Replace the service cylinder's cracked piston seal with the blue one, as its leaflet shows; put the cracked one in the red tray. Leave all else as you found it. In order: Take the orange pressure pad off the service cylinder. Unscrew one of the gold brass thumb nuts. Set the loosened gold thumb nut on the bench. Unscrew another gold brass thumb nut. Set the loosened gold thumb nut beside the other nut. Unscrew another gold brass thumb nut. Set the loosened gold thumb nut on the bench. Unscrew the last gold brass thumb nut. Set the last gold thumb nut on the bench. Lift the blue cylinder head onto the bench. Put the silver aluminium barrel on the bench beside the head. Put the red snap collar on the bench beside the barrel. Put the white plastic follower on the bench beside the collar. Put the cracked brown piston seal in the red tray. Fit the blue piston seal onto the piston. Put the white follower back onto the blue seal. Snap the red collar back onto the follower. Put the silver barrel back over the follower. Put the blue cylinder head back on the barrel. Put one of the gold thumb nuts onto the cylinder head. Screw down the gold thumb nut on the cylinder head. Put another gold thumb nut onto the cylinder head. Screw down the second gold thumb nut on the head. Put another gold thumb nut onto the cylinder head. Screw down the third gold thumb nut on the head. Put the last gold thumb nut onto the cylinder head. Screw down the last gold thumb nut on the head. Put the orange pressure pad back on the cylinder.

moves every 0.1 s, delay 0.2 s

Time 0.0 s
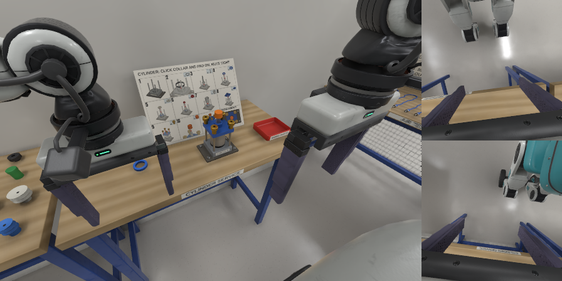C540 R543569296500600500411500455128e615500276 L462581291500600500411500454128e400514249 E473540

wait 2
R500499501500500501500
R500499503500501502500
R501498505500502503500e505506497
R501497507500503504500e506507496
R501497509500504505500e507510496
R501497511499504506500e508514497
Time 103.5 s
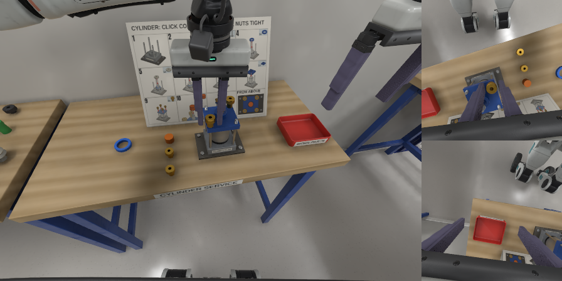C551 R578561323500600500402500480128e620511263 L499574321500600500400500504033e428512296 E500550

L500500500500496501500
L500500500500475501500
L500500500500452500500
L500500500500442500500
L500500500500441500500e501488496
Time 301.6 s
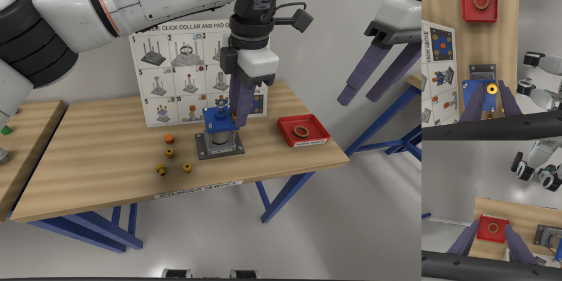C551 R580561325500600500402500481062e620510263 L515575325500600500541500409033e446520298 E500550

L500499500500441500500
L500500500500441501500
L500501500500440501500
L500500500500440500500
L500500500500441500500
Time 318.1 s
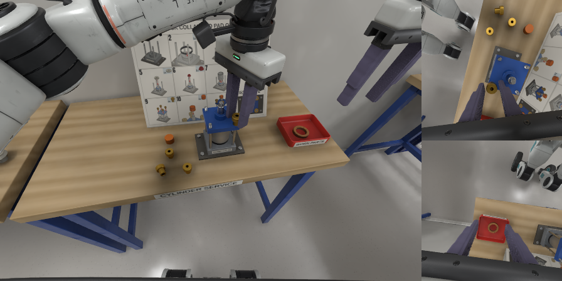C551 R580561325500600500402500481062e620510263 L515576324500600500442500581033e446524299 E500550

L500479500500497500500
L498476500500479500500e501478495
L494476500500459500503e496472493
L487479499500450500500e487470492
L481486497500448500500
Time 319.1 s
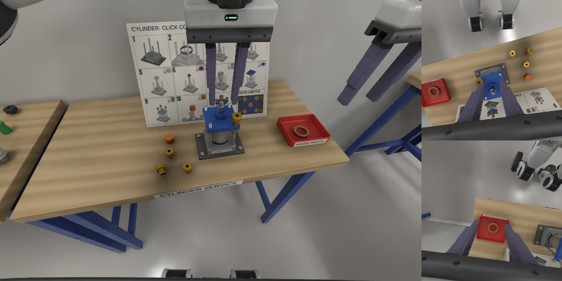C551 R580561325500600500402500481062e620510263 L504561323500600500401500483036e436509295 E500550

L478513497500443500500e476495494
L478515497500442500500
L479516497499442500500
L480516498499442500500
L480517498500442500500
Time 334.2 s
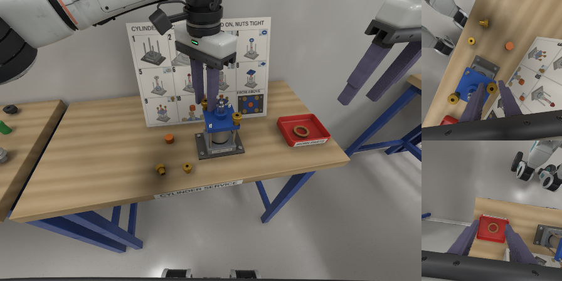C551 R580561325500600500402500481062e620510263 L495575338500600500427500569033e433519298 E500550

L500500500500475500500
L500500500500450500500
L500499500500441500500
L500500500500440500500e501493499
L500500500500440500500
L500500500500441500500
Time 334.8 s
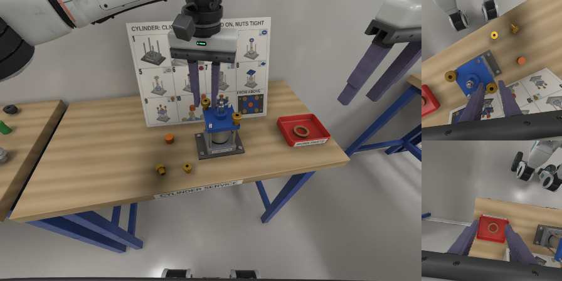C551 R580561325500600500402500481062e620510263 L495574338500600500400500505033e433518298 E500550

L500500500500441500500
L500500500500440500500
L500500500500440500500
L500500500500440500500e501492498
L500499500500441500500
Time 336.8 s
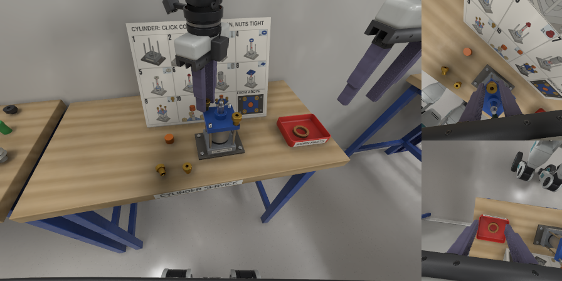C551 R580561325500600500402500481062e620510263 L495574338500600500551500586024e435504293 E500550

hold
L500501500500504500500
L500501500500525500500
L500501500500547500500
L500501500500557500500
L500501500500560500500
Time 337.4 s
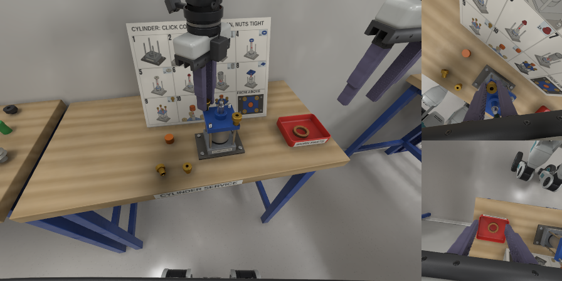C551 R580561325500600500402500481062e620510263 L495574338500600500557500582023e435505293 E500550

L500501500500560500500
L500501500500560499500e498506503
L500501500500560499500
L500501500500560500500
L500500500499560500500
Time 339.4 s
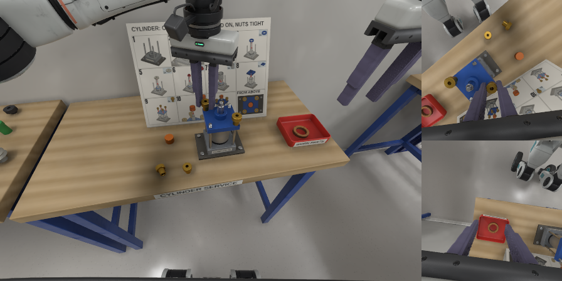C551 R580561325500600500402500481062e620510263 L495575338500600500409500542023e433519298 E500550

hold
hold
hold
hold
hold
L500499500500475500500
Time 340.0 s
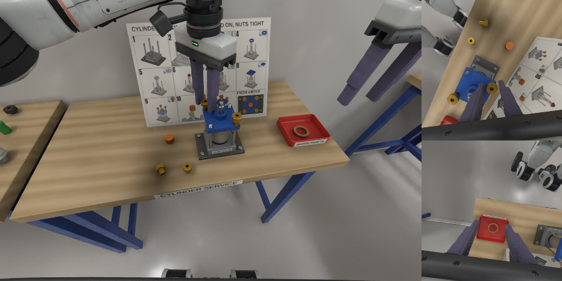C551 R580561325500600500402500481062e620510263 L495575338500600500427500569033e433520298 E500550

L500499500500450500500
L500499500500441500500e501494499
L500500500500440500500
L500500500500440500500
L500500500500440500500
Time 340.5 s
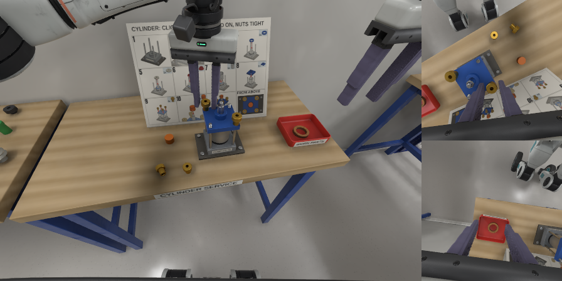C551 R580561325500600500402500481062e620510263 L495575338500600500400500505033e433518298 E500550

L500500500500440500500e500493498
L500500500500441500500
L500500500500441500500
L500500500500440500500
L500500500500440500500
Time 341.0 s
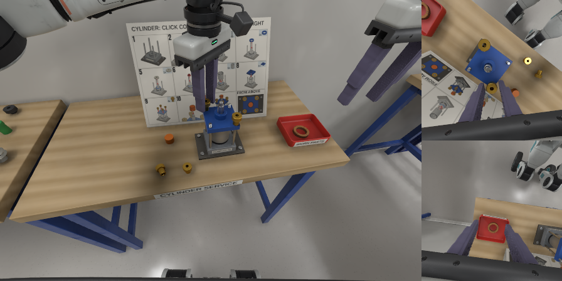C551 R580561325500600500402500481062e620510263 L495575338499600500452500412033e433515297 E500550

L500500500500441500500
L500500500500441500500e500491497
L500500500501440500500
L500500500501440500500
L500500500500441500500
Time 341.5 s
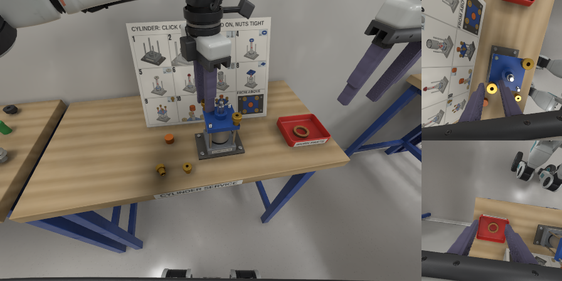C551 R580561325500600500402500481062e620510263 L495575338500600499558500419033e433512296 E500550

L500500500500441500500
L500500500500440500500
L500500500500440500500
L500500499500441500500
L500500500500441501500e505489496
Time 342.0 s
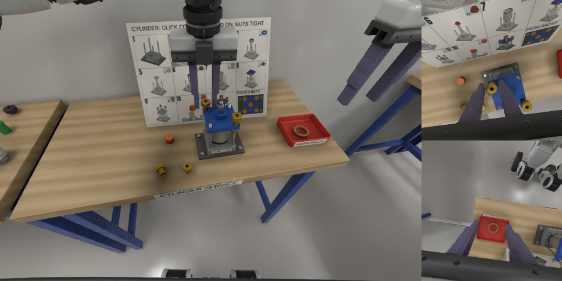C551 R580561325500600500402500481062e620510263 L495575338500600500599500517033e434508295 E500550

L500500500500444501467
L501500500500465500500
L500500500500488500500
hold
L500500500500500500500
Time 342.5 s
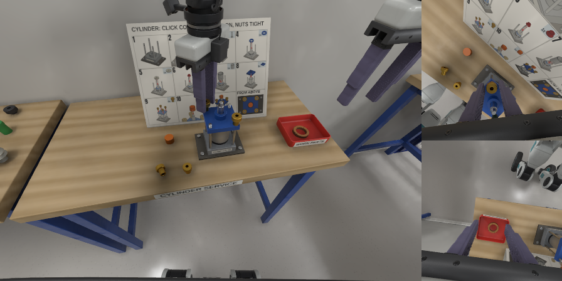C551 R580561325500600500402500481062e620510263 L496575338500600500551500586033e435504293 E500550

hold
L500500500500504500500
L500500500500525500500
L500500500500547500500
L500500500500558500500
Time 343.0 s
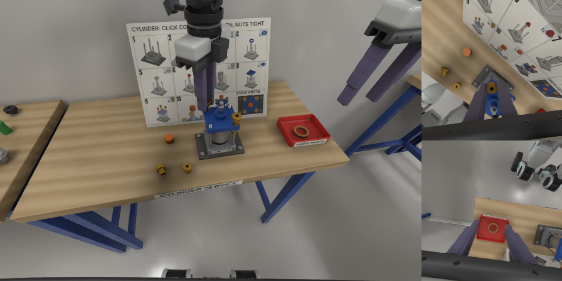C551 R580561325500600500402500481062e620510263 L495575338500600500556500583024e435504293 E500550

L500500500499560500500
L500500500499559500500
L500500500500559500500
L500500500500560499500
L500500500499560499500
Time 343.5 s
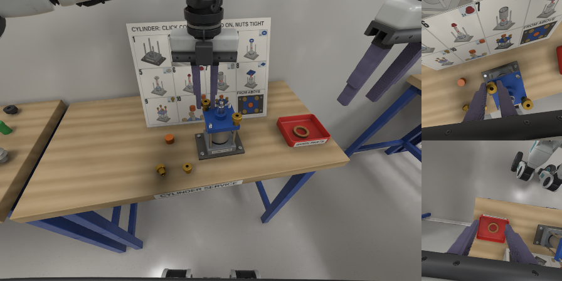C551 R580561325500600500402500481062e620510263 L495575338499600500599500490024e434509295 E500550

L500500500499560500500e500504501
L500500500500559500500
L500500500500559499500
L500500500499560499500
L500500500499560500500
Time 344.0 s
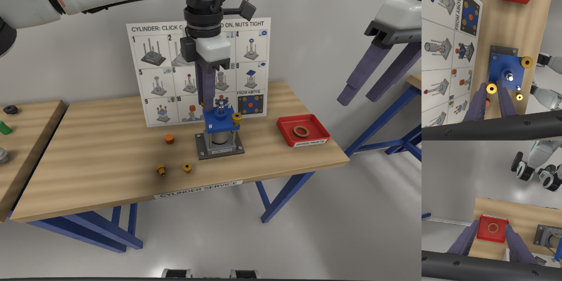C551 R580561325500600500402500481062e620510263 L495575338499600500534500406024e433512296 E500550

L500500500499560500500
L500500500499559500500
L500500500499559500500
L500500500499560500500
L500500500499560500500
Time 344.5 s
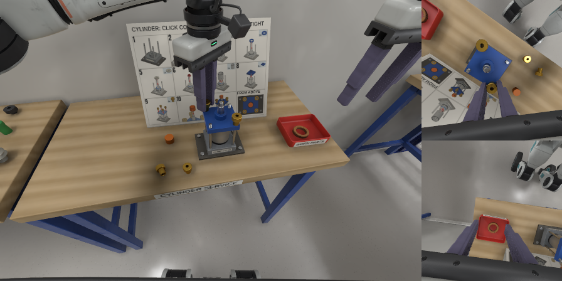C551 R580561325500600500402500481062e620510263 L495575338500600500430500428024e433516297 E500550

L500500500499560500500
L500500500500560500500
L500500500500559500500
L500500500500555500510
L500500500500535500509
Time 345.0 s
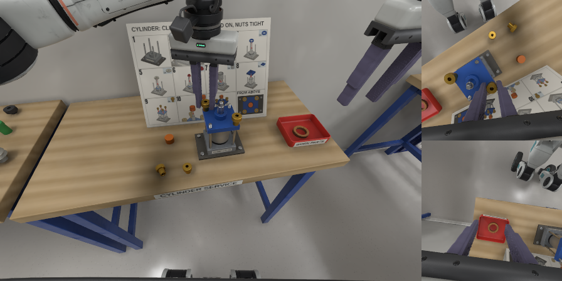C551 R580561325500600500402500481062e620510263 L495575338500600500402500522024e433519298 E500550

L500500500500513500500
hold
hold
hold
hold
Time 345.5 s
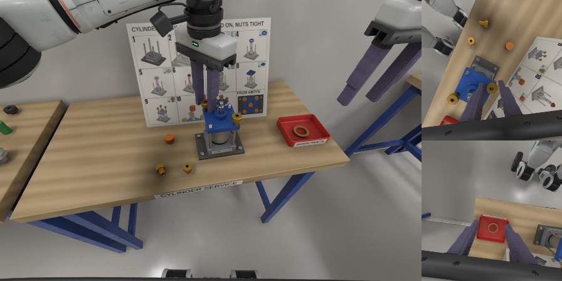C551 R580561325500600500402500481062e620510263 L495575338500600500427500568033e433520298 E500550

hold
L500500500500475500500e500496499
L500500499500450500500
L500499500500441500500
L500500500500440500500
L500500500500440500500
L500500500500441500500e499493498
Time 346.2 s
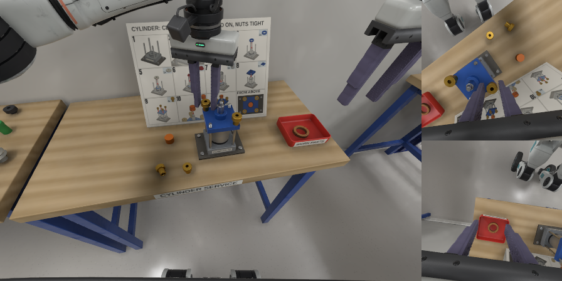C551 R580561325500600500402500481062e620510263 L495575337500600500404500527033e433519298 E500550

L500500500500441500500
L500500500500440500500
L500500500500440500500
L500500500500440500500
L500500500500441500500
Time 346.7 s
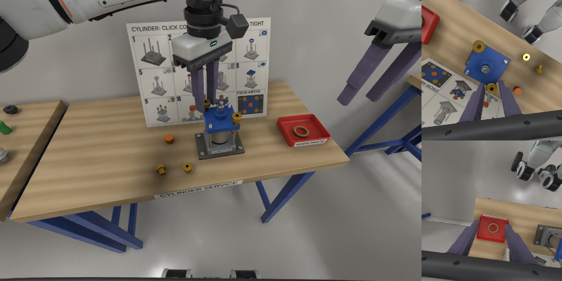C551 R580561325500600500402500481062e620510263 L495575338500600500442499418033e433516297 E500550

L500500500500441500500
L500500500500440500500e500491497
L500500500500440500500
L501499500501441500500
L500500500500441501500
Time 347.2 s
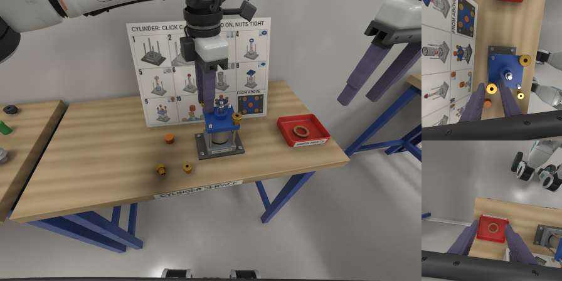C551 R580561325500600500402500481062e620510263 L495575338500600499549499413033e433513296 E500550

L500500500500440501500
L500500500500440500500
L500500500500441500500
L500500500500441500500
L500500500500440500500e503488495
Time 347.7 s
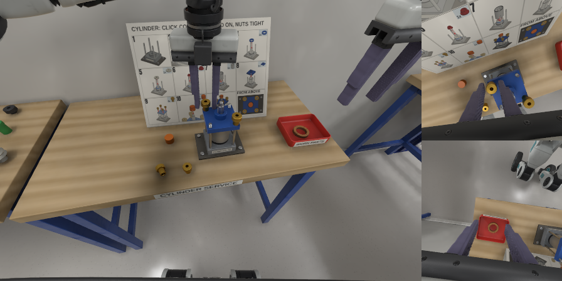C551 R580561325500600500402500481062e620510263 L496575338500600500600500495033e434509295 E500550

L500500499500440501500
L500499499500441501500
L500500500500441500500
L500500500500440500500
L500500500500444500467
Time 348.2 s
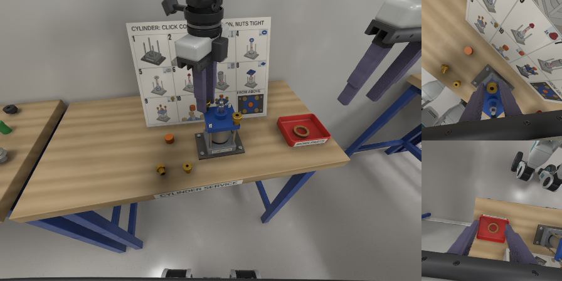C551 R580561325500600500402500481062e620510263 L496575337500600499548501588033e436503293 E500550

L500500500500466500500
L500500500500488500500
hold
hold
hold
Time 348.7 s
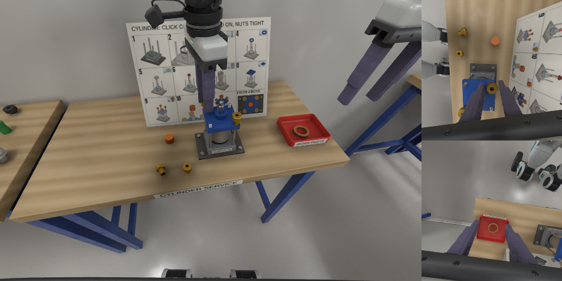C551 R580561325500600500402500481062e620510263 L495575337500600500464500593029e437500291 E500550

hold
hold
L500500500500525500500
L500500500500550500500
L500500500500559500500
L500500500500559500500
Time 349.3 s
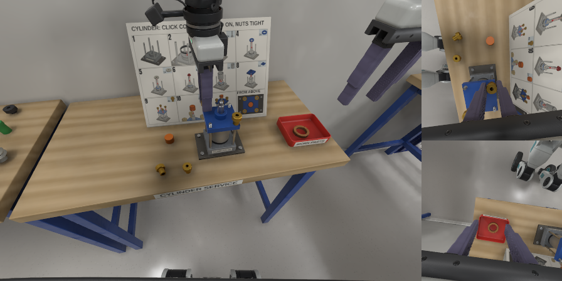C551 R580561325500600500402500481062e620510263 L495575338500600500489500599024e436501292 E500550

L500500500500560500500
L500500500500560500500
L500500500500559500500
L500500500500559500500
L500500500499560500500e499505502
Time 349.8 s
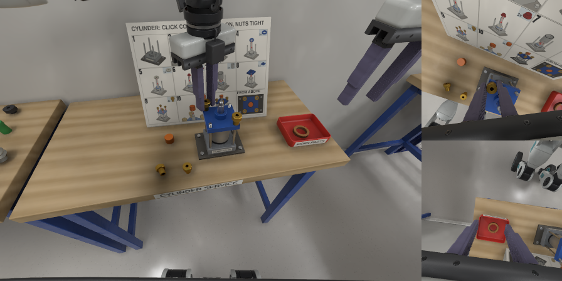C551 R580561325500600500402500481062e620510263 L495575338500600500584500554024e434506294 E500550

L500500499499560500500
L500500500500560500500
L500500500500560500500
L500500500500559500500
L500500500500559500500
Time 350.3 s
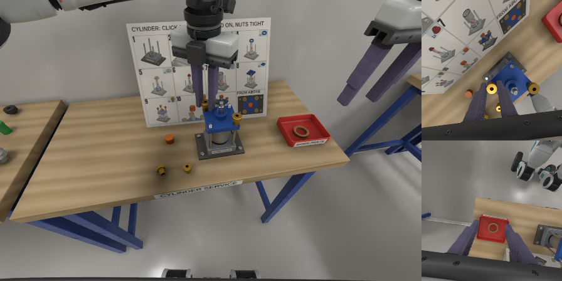C551 R580561325500600500402500481062e620510263 L495575338500600500585500447024e433511296 E500550

L500500500499560500500
L500500500499560500500
L500500500499560499500
L500500500499560499500
L500500500499560500500
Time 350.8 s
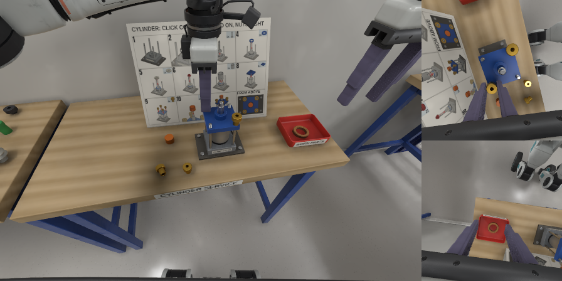C551 R580561325500600500402500481062e620510263 L495576338499600500490500401024e433515297 E500550

L500500500500560500500
L500500500500560500500e500502500
L500500500500560500500
L500500500500560500500
L500500499500560500500
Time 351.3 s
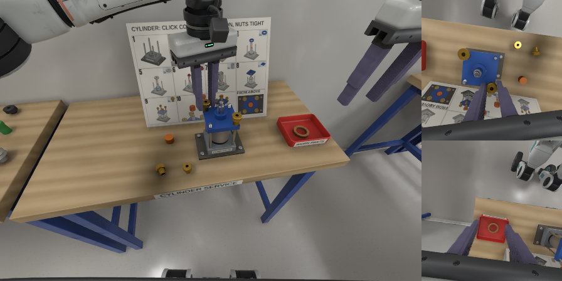C551 R580561325500600500402500481062e620510263 L495575338500600500406500466024e433517298 E500550

L500500499500561500500
L500500499500558500500
L500500500500537500500
hold
hold
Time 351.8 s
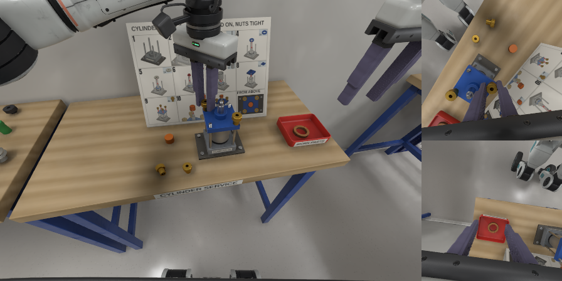C551 R580560325500600500402500481062e620510263 L495575337500600500424500564024e433520298 E500550

hold
L500500500500502500510
hold
hold
hold
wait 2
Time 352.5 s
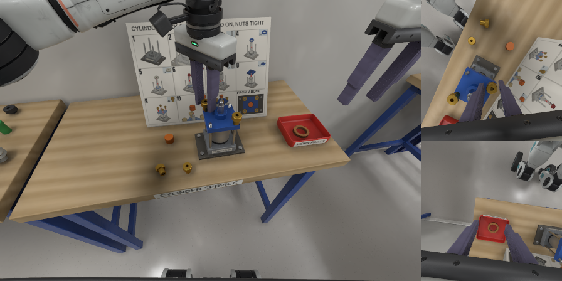C551 R580561325500600500402500481062e620510263 L495575338500600500427500568033e433520298 E500550

L500494500
L500482500
L498475499499497501500
L495477496498493502500
L490485491497489502503
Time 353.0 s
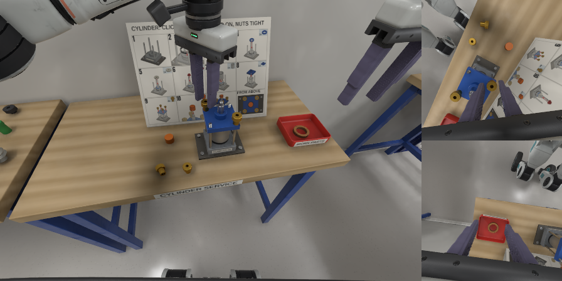C551 R580561325500600500402500481062e620510263 L495572337500600500427500569033e433518298 E500550

L483495486496486503500
L477504482494484504500e482495497
L475511480493482504500e478493495
L475516479493481504500e477499496
L477518479492479503500
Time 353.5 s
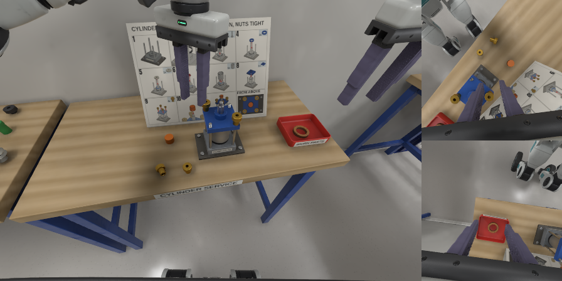C551 R580561325500600500402500481062e620510263 L487567331495600491412500548036e429514296 E500550

L478520480491478502500
L479521481490477502500
L480522481489477502500
L482522481489477501500
L483523482489477499500
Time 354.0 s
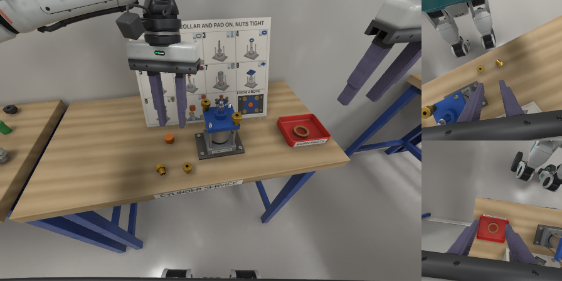C551 R580561325500600500402500481062e620510263 L475577320498597474400500509036e416518294 E500550

L484524483489477498500
L485524484489478498500e473515489
L487524485489480497500
L491522488489482495500
L494520491489483494500
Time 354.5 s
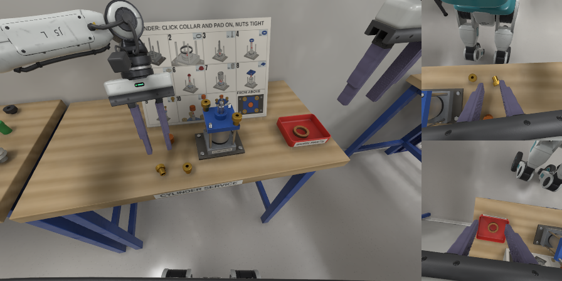C551 R580561325500600500402500481062e620510263 L466590310515589457406500467036e401527290 E500550

L497514495489485494500
L500508497489488494500
L502504499492492495500
hold
L501500500499499499500
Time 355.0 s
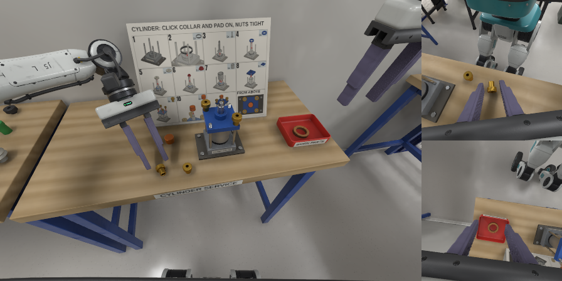C551 R580561325500600500402500481062e620510263 L464598307537576447419499442036e392537285 E500550

hold
hold
L500504500500506500500
L501510501500511500500
L501515501500508500500
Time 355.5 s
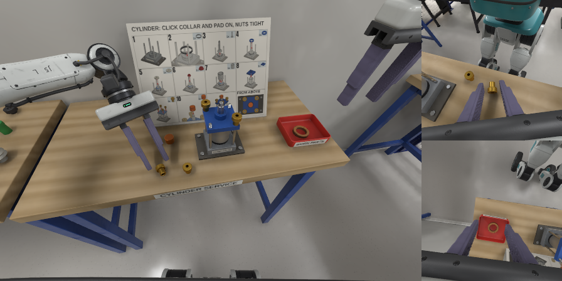C551 R580561325500600500402500481062e620510263 L464599307539575446419500441036e392538284 E500550

L500516501
L499513500
L500509500
hold
hold
